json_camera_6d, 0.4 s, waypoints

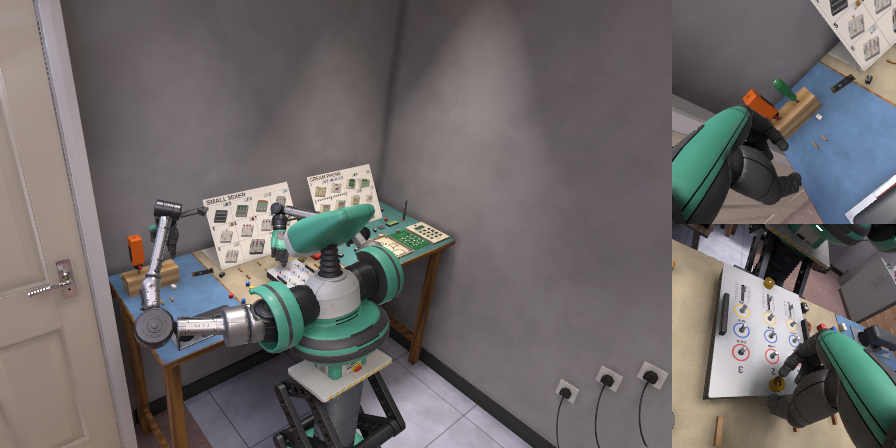R -221 160 1887, -10 89 45, 23 46 -86, 13, tips 15 27 124, 15 67 125, 7 43 74, -10 40 66, -21 39 59. L -528 87 1443, -8 89 45, 49 43 -76, 18, tips 15 -24 125, 15 -70 125, 7 -43 74, -10 -40 66, -21 -39 60. Base. Camera 1065, 8 -89 -45
{"right": {"position": [-0.221, 0.160, 1.887], "rotation": [0.967, -0.015, 0.254, 0.232, 0.464, -0.855], "gripper": 0.013, "thumb": [0.015, 0.027, 0.124], "index": [0.015, 0.067, 0.125], "middle": [0.007, 0.043, 0.074], "ring": [-0.010, 0.040, 0.066], "little": [-0.021, 0.039, 0.059]}, "left": {"position": [-0.528, 0.087, 1.443], "rotation": [0.866, -0.160, 0.474, 0.494, 0.428, -0.757], "gripper": 0.018, "thumb": [0.015, -0.024, 0.125], "index": [0.015, -0.070, 0.125], "middle": [0.007, -0.043, 0.074], "ring": [-0.010, -0.040, 0.066], "little": [-0.021, -0.039, 0.060]}, "base": [0.000, 0.000, 0.000]}

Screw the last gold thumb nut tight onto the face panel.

{"right": {"position": [-0.220, 0.160, 1.887], "rotation": [0.968, -0.016, 0.251, 0.230, 0.465, -0.855], "gripper": 0.005, "thumb": [0.014, 0.032, 0.124], "index": [0.015, 0.059, 0.125], "middle": [0.007, 0.044, 0.074], "ring": [-0.010, 0.040, 0.066], "little": [-0.021, 0.039, 0.059]}, "left": {"position": [-0.528, 0.087, 1.443], "rotation": [0.866, -0.160, 0.474, 0.494, 0.428, -0.757], "gripper": 0.018, "thumb": [0.015, -0.024, 0.125], "index": [0.015, -0.070, 0.125], "middle": [0.007, -0.044, 0.074], "ring": [-0.010, -0.041, 0.066], "little": [-0.021, -0.039, 0.060]}, "base": [0.000, 0.000, 0.000]}
